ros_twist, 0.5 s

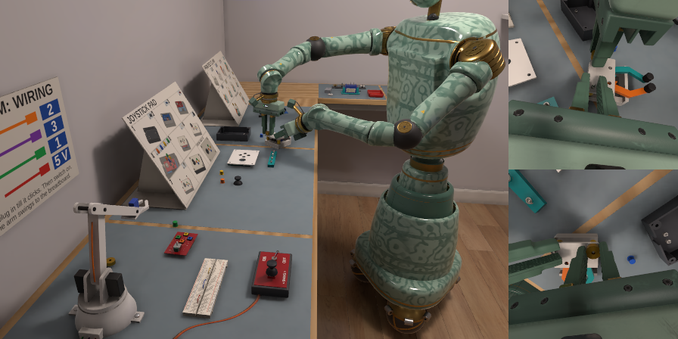R 624 -156 857, 2 -1 -100, 69 -72 1, 20. L 596 -105 856, 43 -73 -53, -86 -50 -1, 12. Base. Camera 1043 1230 1372, -23 -88 -43, -97 26 -1

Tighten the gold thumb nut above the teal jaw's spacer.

right_twist: {linear: {x: 0.000, y: -0.001, z: -0.002}, angular: {x: 0.01, y: 0.00, z: -0.97}}
right_gripper: {position: 0.000}
left_twist: {linear: {x: 0.000, y: 0.000, z: 0.000}, angular: {x: 0.00, y: 0.00, z: 0.00}}
left_gripper: {position: 0.012}
cmd_vel: {linear: {x: 0.000, y: 0.000}, angular: {z: 0.000}}
